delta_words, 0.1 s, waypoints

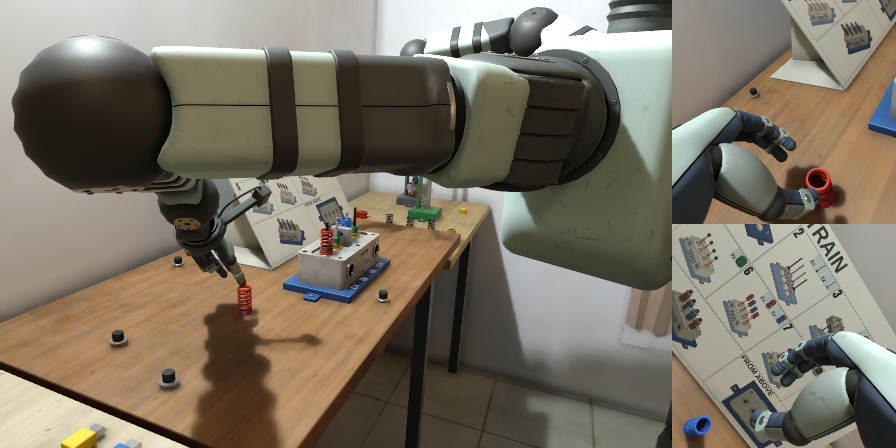R 22 158 1085, 0 100 0, -95 0 30, 34, tips 12 16 104, 20 63 105, 5 63 105, -8 34 55. L -152 281 693, 39 87 29, 61 0 -80, 38, tips 12 -14 105, 20 -65 105, 5 -63 105, -8 -34 55. Base. Camera 350, 1 27 96, 100 -3 0

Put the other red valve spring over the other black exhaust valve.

R right 0 cw 1 close 1t500500500i500500500m500500500r500500500 L right 8 up 3 away 3 tipnear 8 ccw 7 tipleft 9 close 2t500500500i500501500m500500500r500500500 B500500500
